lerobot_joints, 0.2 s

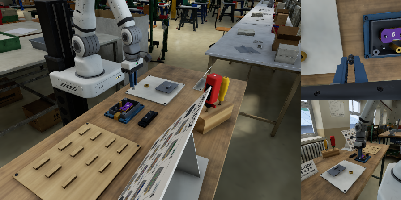R joints 8 9 140 2 31 -9, 381 -41 80, 1 1 -100, -1 -100 -1, 11. Torso joints 508. Base. Camera 843 -729 490, -40 75 -52, 87 48 2
{"j1.pos": 7.9, "j2.pos": 8.6, "j3.pos": 140.0, "j4.pos": 1.8, "j5.pos": 30.9, "j6.pos": -9.0, "grip.pos": 10, "t1.pos": 508.1, "forward.pos": 0.0, "left.pos": 0.0, "turn_left.pos": 0.0}

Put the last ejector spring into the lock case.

{"j1.pos": 17.4, "j2.pos": 10.7, "j3.pos": 137.8, "j4.pos": -0.2, "j5.pos": 31.2, "j6.pos": -16.7, "grip.pos": 7, "t1.pos": 508.1, "forward.pos": 0.0, "left.pos": 0.0, "turn_left.pos": 0.0}
